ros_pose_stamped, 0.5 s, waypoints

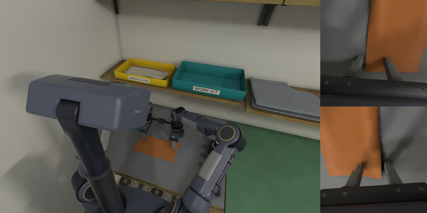R 481 -63 16, -9 0 -100, 100 0 -9, 48. L 483 125 16, -8 0 -100, -100 0 8, 48. Base. Camera -167 -180 819, 74 24 -62, 32 -95 1
right_pose: {position: {x: 0.4810, y: -0.0631, z: 0.0158}, orientation: {x: -0.708, y: -0.705, z: 0.029, w: 0.031}}
right_gripper: {position: 0.0483}
left_pose: {position: {x: 0.4833, y: 0.1252, z: 0.0160}, orientation: {x: 0.705, y: -0.708, z: -0.028, w: 0.030}}
left_gripper: {position: 0.0483}
base: {forward: 0.0000, left: 0.0000, turn_left: 0.000}

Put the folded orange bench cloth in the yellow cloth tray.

right_pose: {position: {x: 0.4797, y: -0.0638, z: 0.0127}, orientation: {x: -0.708, y: -0.706, z: 0.010, w: 0.011}}
left_pose: {position: {x: 0.4831, y: 0.1251, z: 0.0129}, orientation: {x: 0.705, y: -0.709, z: -0.010, w: 0.008}}
base: {forward: -0.0004, left: 0.0000, turn_left: 0.000}
